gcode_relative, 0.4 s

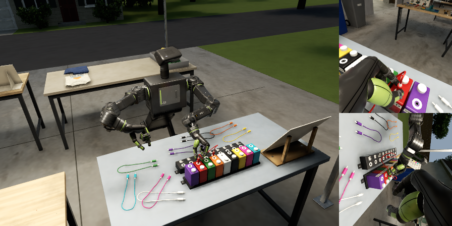R 613 -347 256, 64 25 -72, -37 93 0, 12, tips 15 28 124, 15 66 125, 7 43 74, -10 40 66, -22 39 59. L 680 -82 130, 47 -47 -74, -71 -71 0, 2, tips 16 -34 124, 16 -57 126, 7 -44 64, -10 -43 57, -22 -42 52. Base. Camera 1495 -566 935, -81 32 -49, 39 92 -4

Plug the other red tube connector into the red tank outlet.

T1 G91 G1 X0.0 Y0.0 Z0.0 A0.0 B0.0 C0.0 S11.5
T2 G91 G1 X-1.7 Y-1.0 Z-4.0 A0.0 B0.0 C0.0 S0.0
T2 M100 (thumb) 2.1 -21.0 -10.9
T2 M100 (index) 4.3 19.8 -12.1
T2 M100 (middle) 0.0 -1.0 -1.1
